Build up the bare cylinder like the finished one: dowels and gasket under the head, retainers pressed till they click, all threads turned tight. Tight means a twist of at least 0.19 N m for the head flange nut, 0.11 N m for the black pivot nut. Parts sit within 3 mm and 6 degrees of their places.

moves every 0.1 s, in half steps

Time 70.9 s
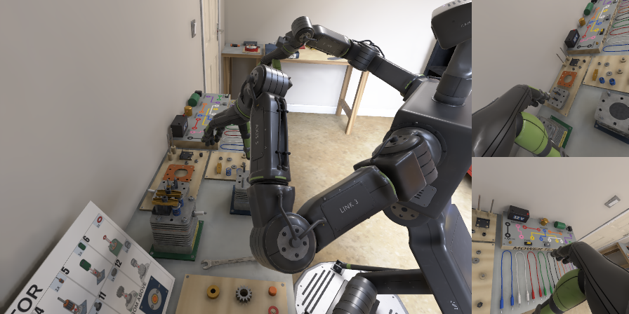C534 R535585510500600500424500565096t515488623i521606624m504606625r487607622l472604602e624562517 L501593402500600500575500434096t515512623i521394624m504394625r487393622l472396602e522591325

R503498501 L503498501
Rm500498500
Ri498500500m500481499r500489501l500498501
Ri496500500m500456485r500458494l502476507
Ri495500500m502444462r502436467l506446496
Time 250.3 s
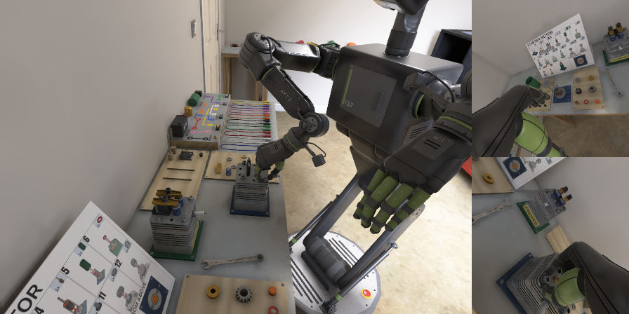C534 R528628415491597523405498469007t515532624i515563626m506545562r490541557l478542551e518548467 L565577334500600501591500542096t515512623i521394624m504394625r487393622l472396602e644575323

R506498506500390500500t500499500r500498503e467500587
R504498508500390498500m500499508r500499506l501497504
R500500508498392498500t500499500r500500504l501499505
R500500508498392500500r500500503
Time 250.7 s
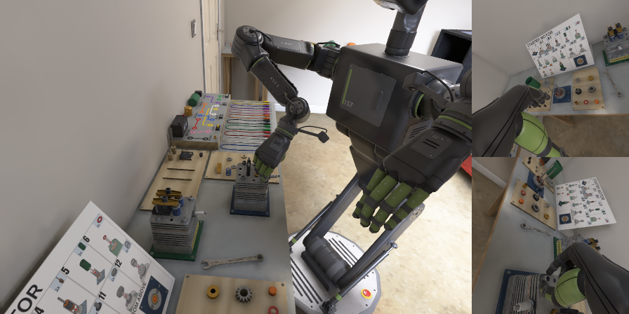C534 R528628415476597509458498409007t515531624i515564626m507543570r490540563l479539557e512546488 L565577335500600501591500542096t515512623i521394624m504394625r487393622l472396602e644575323

R502498508498394500500m500500502r500500502e499474592
R500498506498404500500m500500502r500500502l500500502e510456560
R498498504498420498500m500500502
R496498502498448498500m500500502r500501502
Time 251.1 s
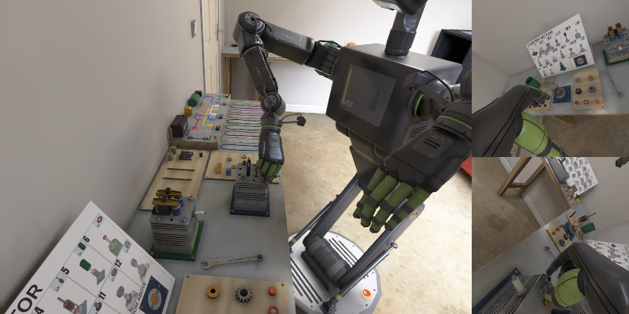C534 R528628416475597492523498403008t515531624i515564626m507543572r490540565l479539559e513538501 L565577334500600501591500542096t515512623i521394624m504394625r487393622l472396602e644575323

R496496502m500500502
hold
hold
R500498502502514500500t500501501i501496500
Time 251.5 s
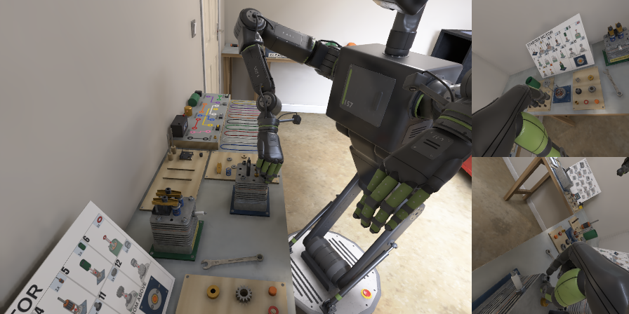C534 R527628416476597491526498403008t515531624i515564626m507543574r490540566l479539559e514536501 L565577334500600501591500542096t515512623i521394624m504394625r487393622l472396602e644575323

R500498500502526500500t500503501i501494500
R502498500500520500500t500504500
R502498502500512500500t500502499i500496499
R500498502500528500500t500502500i500498499
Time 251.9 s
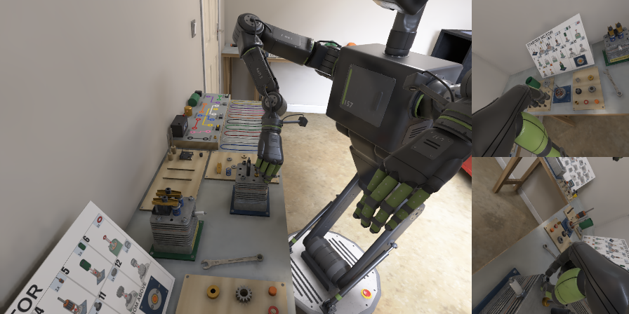C534 R528628415475597496511498401003t515534624i516560626m507543574r490540566l479539559e513539502 L565577334500600501591500542096t515512623i521394624m504394625r487393622l472396602e644575323

R500500502500554500500t500502500i500498499
R500500500500580502500t500501500i501496499e490538450
R500498498500596502500t500505498i501490497m500500499r500500499l500500499
R500498498500604502500t501510496i502485495m500500497r500500497l500500497e507526400
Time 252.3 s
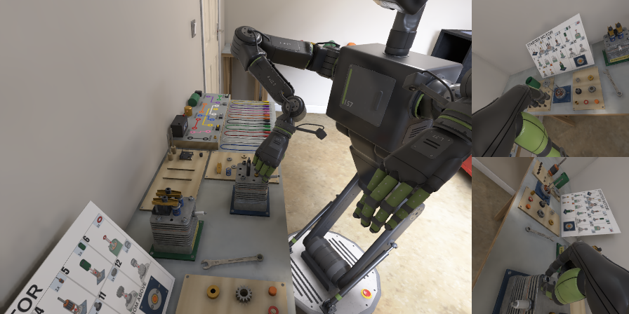C534 R528628415478597511451498413002t515534624i516559626m507543574r490540566l478539559e511547492 L565577334500600501591500542096t515512623i521394624m504394625r487393622l472396602e644575323

R498498500500608502500t501512496l501500497
R498498500500608502500t502512496i503486495m500500497r500500497e519526403
R498498500500606500500t502513496i503486495m500500497r500500497l501501498
R498498502500606500500m500500497l500500498e524532427
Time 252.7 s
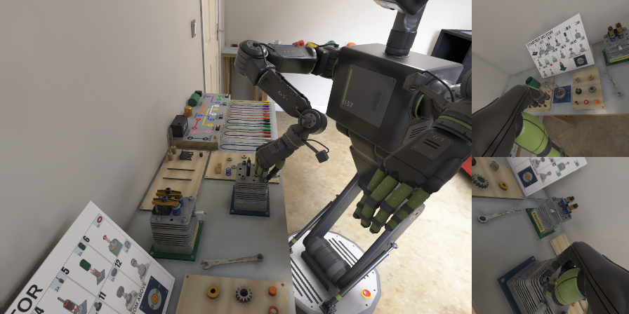C534 R527629415493597523403498476001t515535624i517558626m507543570r491540562l479540556e514554472 L565577334500600501591500542096t515512623i521394624m504394625r487393622l472396602e644575323

R498498502502604500500m500500497r499500497l500500498e530508431
R498498502502590500500i501485495m500500497r499500497l500500498e530482443
R498496502500572500500
R500496502500542500500t502512496m500500497r500501497l500501498
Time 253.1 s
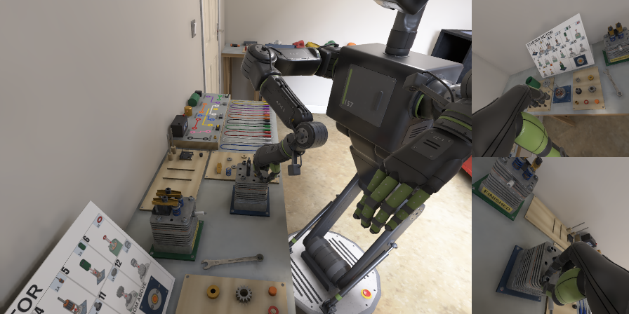C534 R527628415508597524407499536000t515535624i516559626m507543566r490540559l479540553e520554461 L565577334500600501591500542096t515512623i521394624m504394625r487393622l472396602e644575323

Rt502510497i502486495m500500497l500501498
Rt502508498i502489496
Rt501506498i502491497m500501498r500501499l500501499
Rt500504499i501493498m500501499
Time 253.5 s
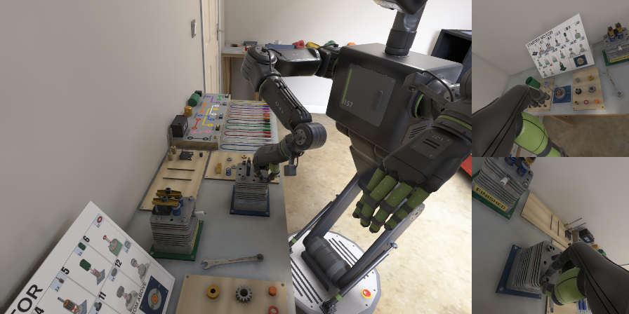C534 R527628415508597524408499538001t516535624i516559626m507544563r490541557l478541551e520555460 L565577335500600501591500542096t515512623i521394624m504394625r487393622l472396602e644575323

R502498502500494500500t500502499i500498499m500500501
R502498502500484500500t500499500i500501500r500499500l500499501
R502498502500464500500t500497500i500502500
R502498502500442500500t500496500i500503500
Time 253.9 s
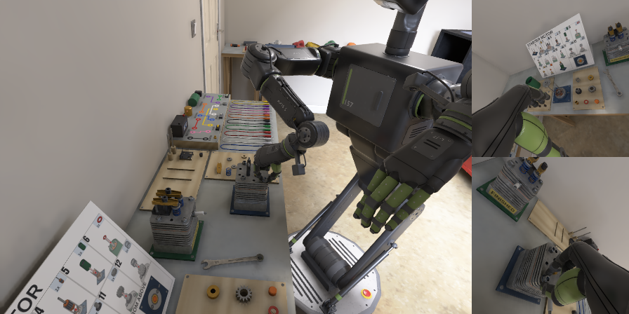C534 R528629415503597525402498520004t516533624i516562626m507544565r490541557l478541552e520554461 L565577334500600501591500542096t515512623i521394624m504394625r487393622l472396602e644575323

R504498504500418500500i499502500
R504498506500400500500t500499500
R504498506500392500500t499499500i499501499m500500502r500500502l501500502e476464569
R504498506500390498500m500498504r500501505l501498503e471486589
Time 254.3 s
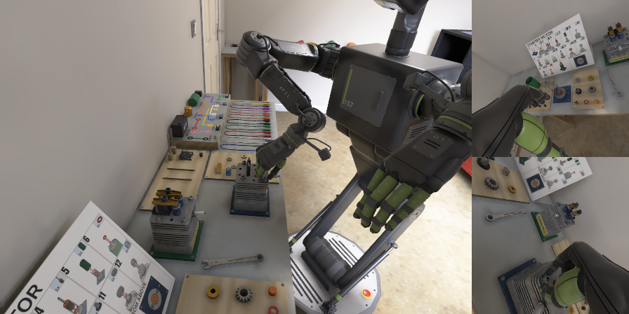C534 R528628415485597521415498447007t516531624i515563626m507544566r490541558l478540553e516548472 L565577334500600501591500542096t515512623i521394624m504394625r487393622l472396602e644575323

R504498508500390498500m499500507r500499505l501499505
R502500508498390500500
R500498508498392500500m500500503r500500502l500500503e489480608
R500498508498396500500i500499500m500500502r500500502e501466590
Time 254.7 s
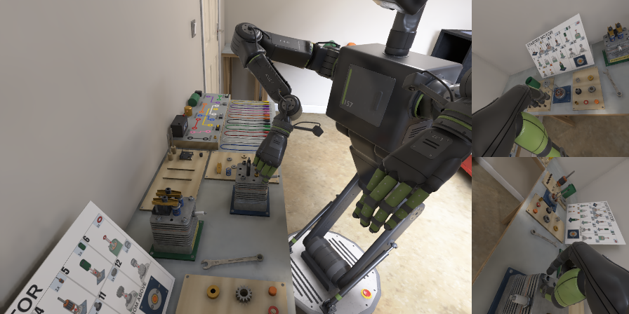C534 R528628416474596503481498402008t515531624i515564625m506543572r490540563l478539558e511545495 L565577335500600501591500542096t515512623i521394624m504394625r487393622l472396602e644575323

R500498506500408498500m500500502r500500502l500500502
R496498504500424498500r500500502
R496496500498456498500m500501502r500500502
R496496500
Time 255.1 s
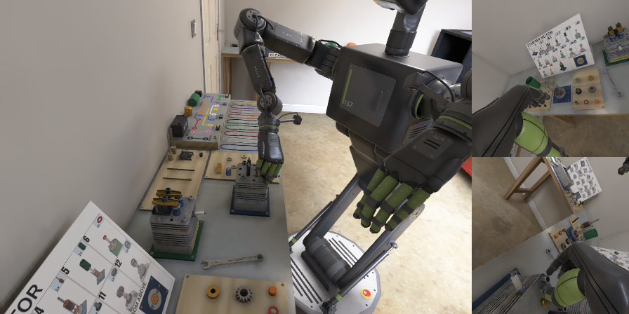C534 R528628415475597491527498404008t515531624i515563625m506543574r490540565l478539559e514536501 L565577334500600501591500542096t515512623i521394624m504394625r487393622l472396602e644575323

hold
hold
R502498504500506500500t500503500i501496500
R502498504500512500500
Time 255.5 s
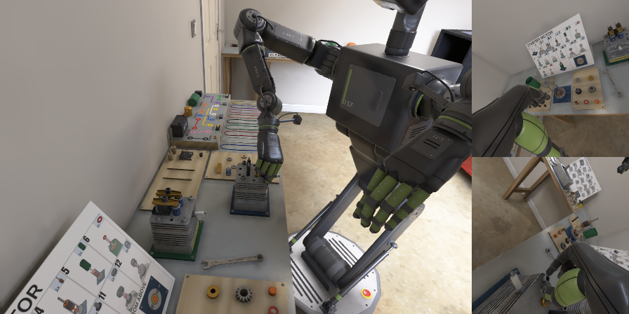C534 R527628416475597492524498403006t515532624i516562625m506544574r490540566l478539559e514536501 L565577334500600501591500542096t515512623i521394624m504394625r487393622l472396602e644575323

R502498502500510500500i500496500
R502500502500508500500t500499500i500499500
R502500502500528500500t500503499i500495498m500500499
R500500502500554500500t500508498i501491497m500500497r500500497l501500498e486546494
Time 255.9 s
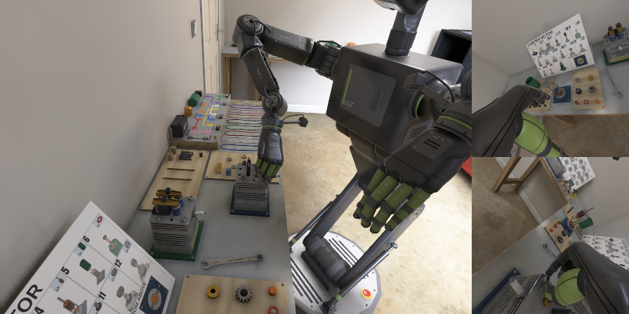C534 R528628416475597496507498400003t516534624i516560625m506544574r490540566l478539559e512540502 L565577334500600501591500542096t515512623i521394624m504394625r487393622l472396602e644575323

R500500500500582500500t501512496i502487495e489546458
R500498498500602502500m500500497r500500497l501500497
R500498498500608502500t501510497i502486496m500500497r500500497e505528398
R498498498500610502500i502487496m500500497r500500497l501500498
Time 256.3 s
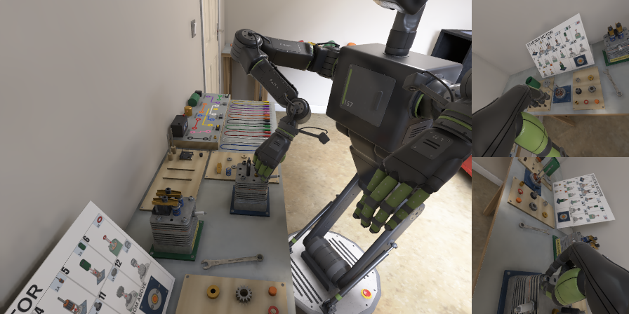C534 R528629415480597514438498422001t515535623i516559625m507544570r490540562l479539556e511549488 L565577334500600501591500542096t515512623i521394624m504394625r487393622l472396602e644575323

R498496500500610502500m500500497r500500497l500500498
R498498502500610500500m500500497r500500497l500500498e523532411
R496498502500610500500
R498498502502608500500t501511496m500500497r500501498l500501498e532510425
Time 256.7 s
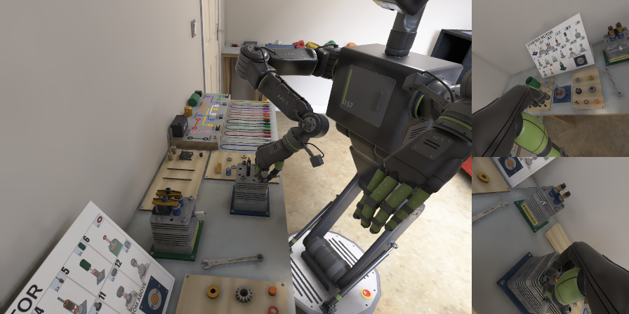C534 R527629415498597524400499494001t515535623i516559625m507544567r491540559l479539554e515556469 L565577334500600501591500542096t515512623i521394624m504394625r487393622l472396602e643576323

R498498502502592500500e532480439
R498496502500574500500m500500497r499501498l500501498
R500496504500542500500
R502498504500514500500
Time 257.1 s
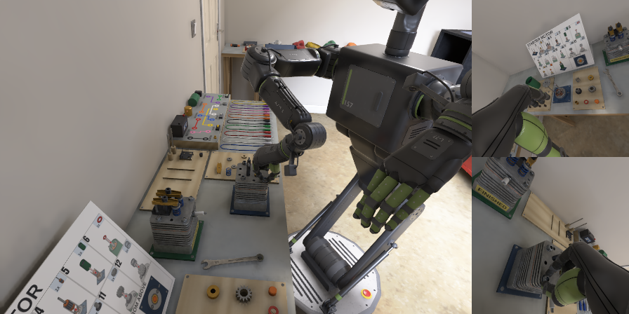C534 R527629415509597523408499538001t516536623i516559625m507544564r490541557l478541552e520555461 L565577334500600501591500542096t515512623i521394624m504394625r487393622l472396602e643575323

Rt501510497m500501499r500502499l500501499
hold
Rt501508498i502490497r500501500
R502498502500492500500t500503499i501497499m500499500r500499500
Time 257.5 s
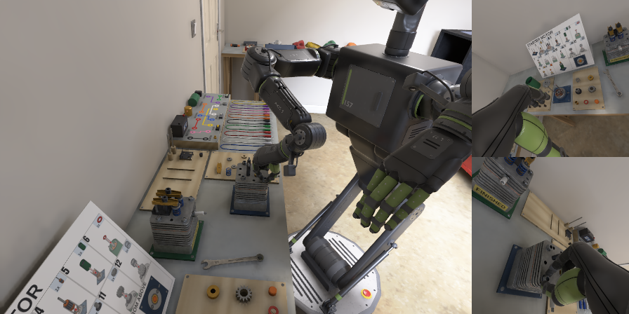C534 R527629415509597523408499538002t516536623i516559625m507545563r490542556l478542551e520556461 L565577334500600501591500542096t515512623i521394624m504394625r487393622l472396602e644575323

R502498502500482500500t500499500i500501500l500499501
R502498502500464500500t499497500i499502500r500499500e498478508
R502498504500442500500
R502498504500416500500t500498500
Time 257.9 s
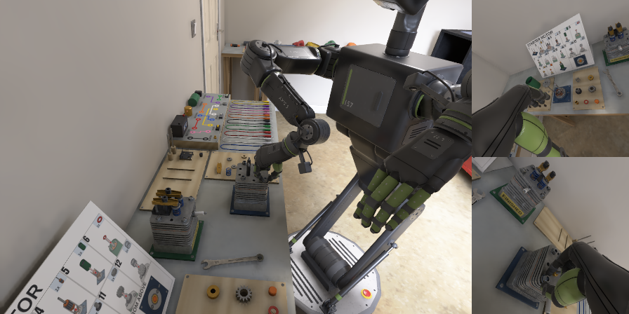C534 R528629415500597525400499506005t515533623i515562626m507544563r490541556l478541552e519552463 L565577334500600501591500542096t515512623i521394624m504394625r487393622l472396602e644575323

R504498504500398500500t500500499
R504496506498390500500t500501500
R504498508498390500500t500501500e471488589
R504498508500392500500
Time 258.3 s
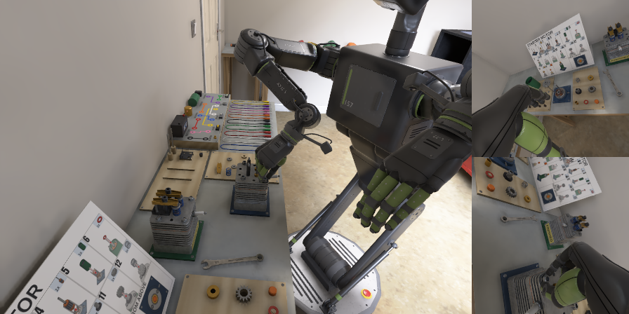C534 R528629415481597517428498431005t516534623i515562626m507544563r490541556l478541552e514547477 L565577334500600501591500542096t515512623i521394624m504394625r487393622l472396602e643575323

R502498508500390500500t500499500m500500502r500499502l501500501
R502498508498392500500e491478602
R500500508498396500500i500500499r500500502e503466582
R500498506498408500500m500500501
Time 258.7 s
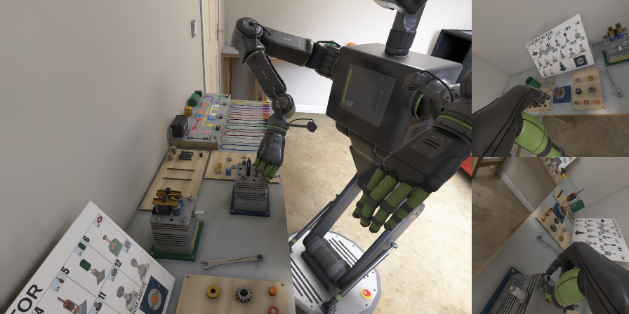C534 R528629416473596498500498400006t516533623i515563625m507544565r490540558l478541553e512542498 L565577335500600501591500542096t515512623i521394624m504394625r487393622l472396602e644575323

R498498504498424498500
R496496502500454498500
hold
R500498502m500500501l500499501
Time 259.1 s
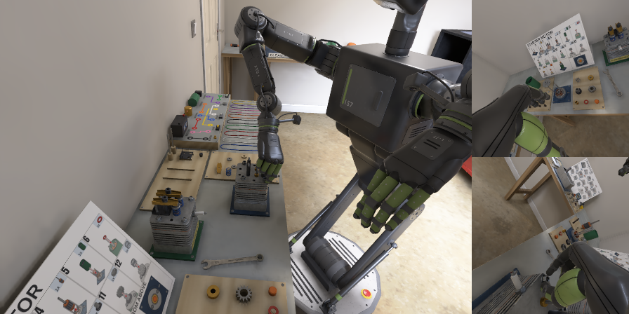C534 R528628416475596491528498404005t516533623i515562625m507544565r490540559l479541553e514534500 L565577334500600501591500542096t515512623i521394624m504394625r487393622l472396602e644575323

Rt500499501i500501501m500500502r500500502l500499503
Rt499501501i500498501m499500509r500500507l500499507
R500498502498508500500i500497501
R502498502498514500500i500497500
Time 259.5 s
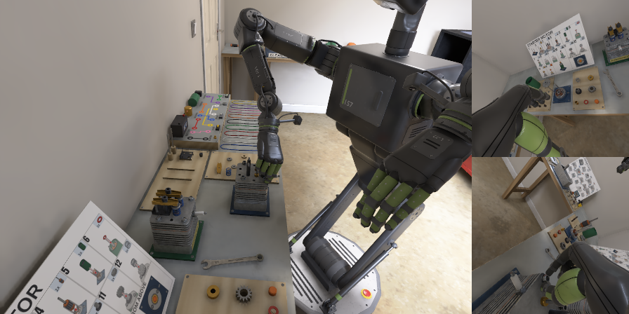C534 R527628416475597492523498403004t515533624i515561626m506544573r490540565l478539559e514535501 L565577334500600501591500542096t515512623i521394624m504394625r487393622l472396602e644575323

R502498504500512500500t501504499i501494498m500500501l501500500
R502500504500508500500t501509497i502490496m500500497r500500498l501500498
R502500502500524500500t502513496i503485495r500500497l501500497
R502498502500552498500t501512496i502486495m500500497e490536488
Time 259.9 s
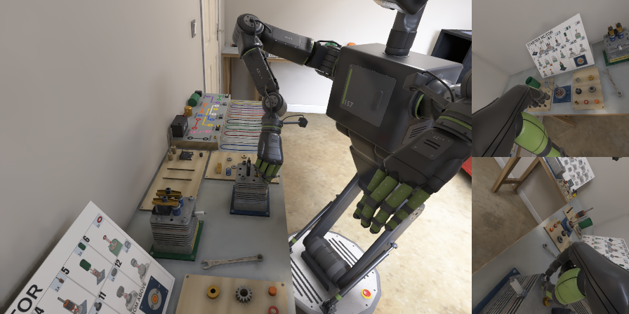C534 R527629416475597496508498400000t515536623i516559625m506544571r490540563l479539557e512540502 L565577334500600501591500542096t515512623i521394624m504394625r487393622l472396602e644575323

R502498500500580500500m500500497r500500497l501500497
R502498498500600500500m500500497r500500497e494538426
R500498498500608500500m500500497l500500498
R498498498500610502500m500500497r500500497l500500498e514522389
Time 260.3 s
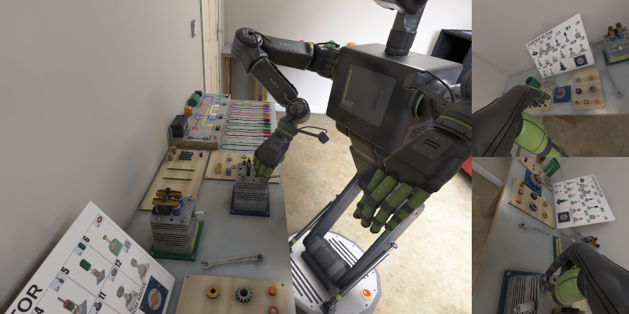C534 R528629415480597513438498421000t515536623i516559625m506544568r490540560l479539555e511548488 L565577334500600501591500542096t515512623i521394624m504394625r487393622l472396602e644575323

R498496498500608502500
R498496500500610500500t502511496m500500497r500501497l500501498
R498498500500610500500e524536423
R498498502502606500500i502488496m500500497l500501498e526522433
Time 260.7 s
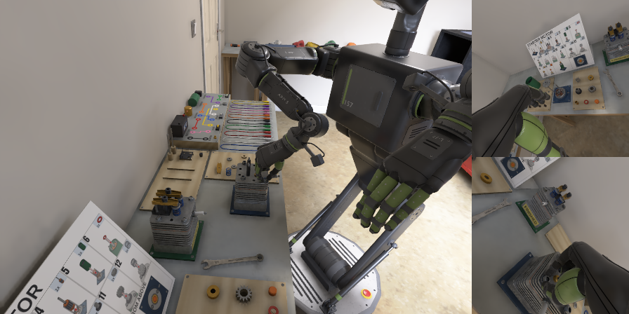C534 R527629415497597524400499492001t515536623i516559625m506544565r491541557l479540553e516555469 L565577334500600501591500542096t515512623i521394624m504394625r487393622l472396602e643575323

R498496502502594500500t502512496m500501498r499501499e530498439
R498496502500576500500
R500496502500546500500e511502480
Rm500500499r500501499l500501499
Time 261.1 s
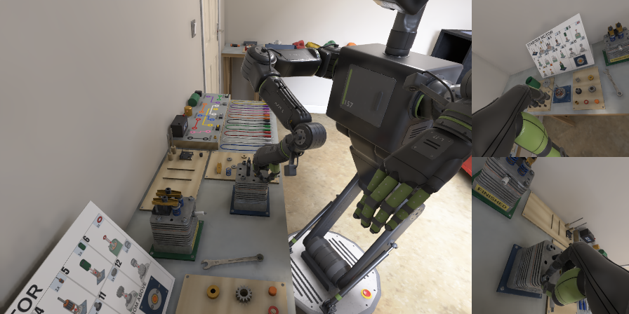C534 R527629415509597523408499539001t515536623i516559625m506545563r490542557l478541552e520555461 L565577334500600501591500542096t515512623i521394624m504394625r487393622l472396602e644575323

hold
hold
hold
R500498502500494500500t502509497i502489496r500501500
R502498502500484500500t501503499i501496499
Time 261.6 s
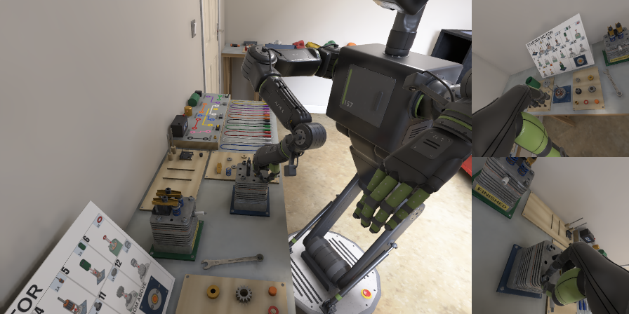C534 R527629415509597524407499537001t515536623i516559625m506545562r490543556l478542551e520555461 L565577334500600501591500542096t515512623i521394624m504394625r487393622l472396602e644575323

R502496504498466502500t500499500i500501500r500499500
R504496504498444502500t499497500i499503500r500499500
R504498504500418500500t499498500
R504498504500398500500e484460549
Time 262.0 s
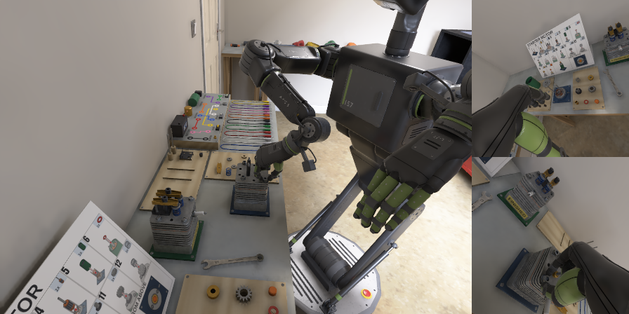C534 R528629415498597525400499496005t515534623i515562625m506545562r490542556l478542551e518551465 L565577334500600501591500542096t515512623i521394624m504394625r487393622l472396602e644575323

R504498506500390500500
R504498508500390500500e469490591
R504500508500390500500m500500501l500500501
R502500508498390500500t500499500m500500502r500499502l500499503
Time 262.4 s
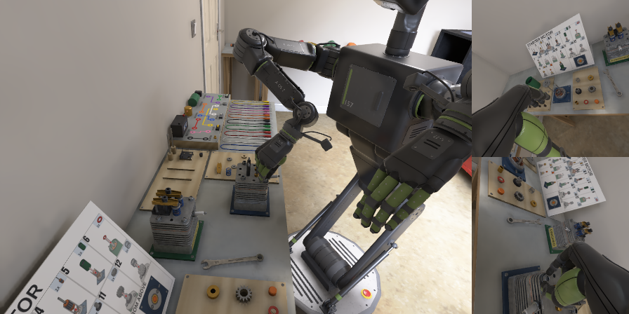C534 R528629415480597515436498423006t515533623i515563625m506545562r490542556l478542551e512547483 L565577334500600501591500542096t515512623i521394624m504394625r487393622l472396602e643575323

R500498508498392500500t500498501m500499507r500499506e491478604
R500498508500396500500m500499504r500500505l501497504e501466588
R500498506500408500500r500499503l501498503e510456552
R498498504498424498500t500499500m500500502r500500502
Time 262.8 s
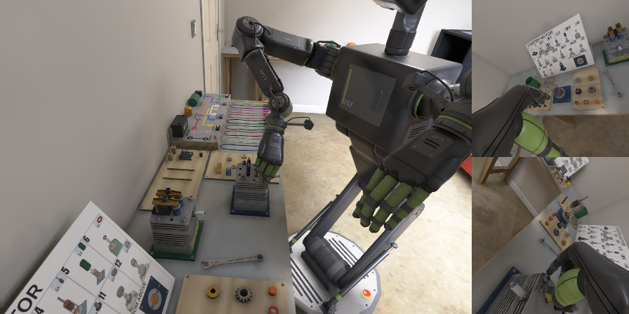C534 R528629416474596497507499400007t515531624i515564625m506544567r490541561l479539555e512540501 L565577335500600501591500542096t515512623i521394624m504394625r487393622l472396602e644575323

R496498502498456498500r500500502l500500502
R498498502498484498500r500500502
R500498502m500500502r500500502l500500502
Rm500500502r500500502
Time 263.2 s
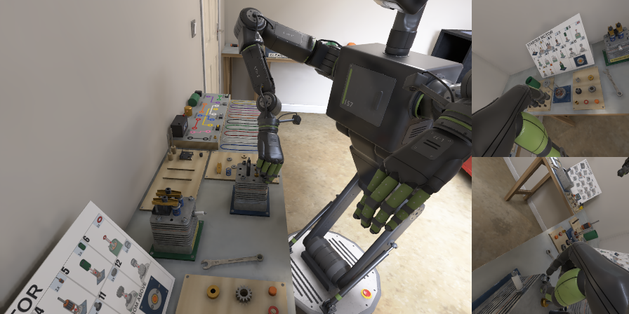C534 R528628416476597490528497404008t515531624i515563625m507544569r490541564l478539557e514535501 L565577334500600501591500542096t515512623i521394624m504394625r487393622l472396602e644575323

R500498502500502500500t500504500i500495500m500500505r500500503l501500502
R500498502500512500500
R500498502500520500500t500502500i500497500
R500498502500516500500t501503499i501496498m499500500r500500499
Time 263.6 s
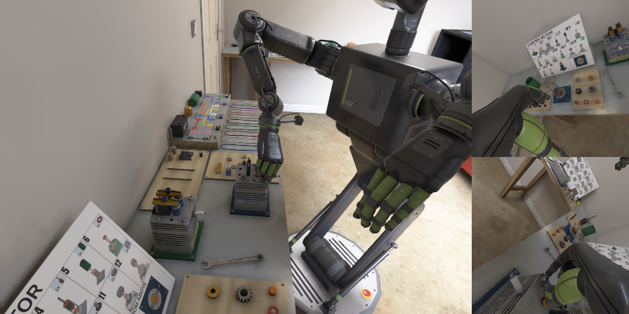C534 R527628416475597492520498402003t515534624i515561626m507544574r490541566l479539559e513537502 L565577334500600501591500542096t515512623i521394624m504394625r487393622l472396602e644575323

R500498502500510500500t501507498i501491497m500500497r500500497l500501498
R500498502500526500500t501512496i502487495l500500497
R502498502500552500500m500500497r500500497e491532484
R502500500502578500500t501512496i502487495m500500497r500500497l501500498
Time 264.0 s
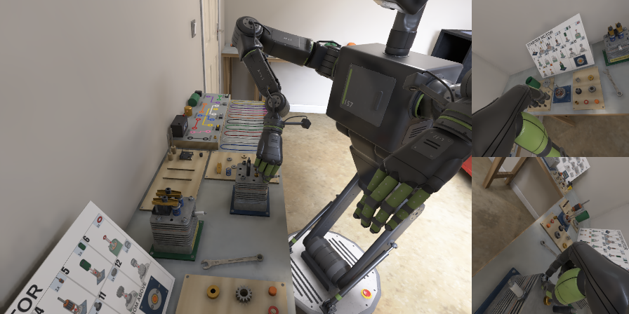C534 R527628415475597498498498400000t515536623i516559625m507544571r490541563l479539557e512542501 L565577334500600501591500542096t515512623i521394624m504394625r487393622l472396602e644575323

R502498498502596500500m500500497l501501498e497532420
R500498498500606502500i502487496m500500497r499500497l501501498
R500498498500608502500m500500497l500500498e513526396
R498496500500608502500m500500497r500500497l500500498
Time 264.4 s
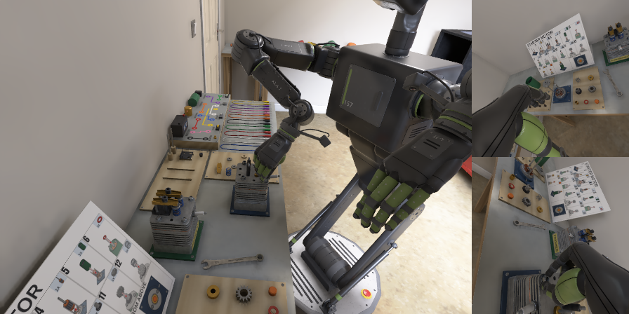C534 R527629415482597516429498430001t514536624i516559625m506544568r490541560l479540554e512549482 L565577334500600501591500542096t515512623i521394624m504394625r487393622l472396602e644575323

R498498500500608502500e525530407
R498498500502608500500t502512496m500500497r500501497l500501498
R498498502502606500500e528526431
R498498502500594500500e528500443
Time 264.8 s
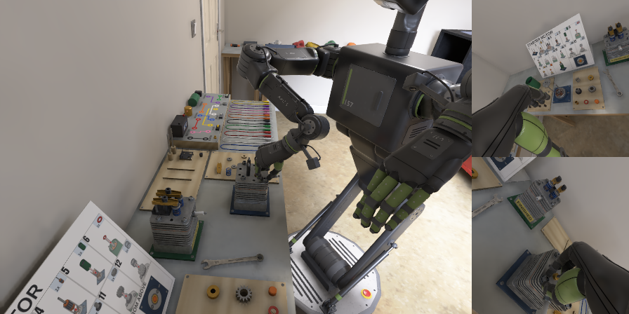C534 R527629415500597525400499504001t514536624i516559625m507544564r490541557l479540552e517556465 L565577334500600501591500542096t515512623i521394624m504394625r487393622l472396602e643575323

R498496502500574502500t503512496m500501498r500501499l500501499e521496461
R500496502500544500500
R500498502500516500500
hold
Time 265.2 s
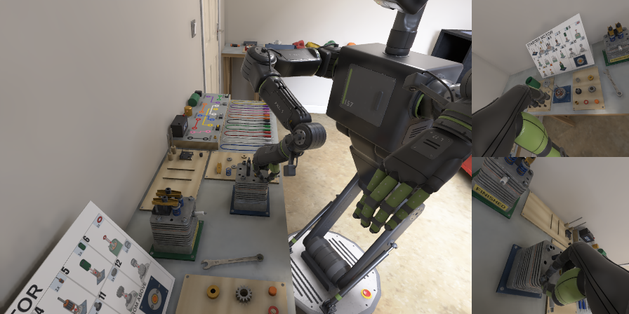C534 R527629415509597523408499539001t515536624i516559625m507545563r490542556l478541551e520556461 L565577334500600501591500542096t515512623i521394624m504394625r487393622l472396602e644575323

hold
hold
hold
R502498502500494500500t501506498i501493497
R502498502500484500500t500501500i500499500
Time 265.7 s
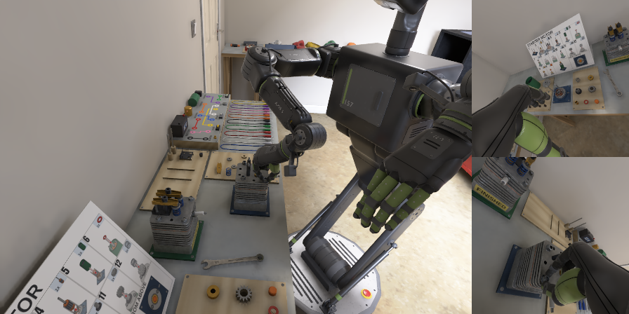C534 R527629415508597524407499537001t515536624i516559625m507545563r490542556l478541551e520555461 L565577334500600501591500542096t515512623i521394624m504394625r487393622l472396602e644575323

R502498502498464500500t500498500i500502500
R502498504498442500500t500497500i500503500e493474520
R504498504500420500500
R506496506500400500500
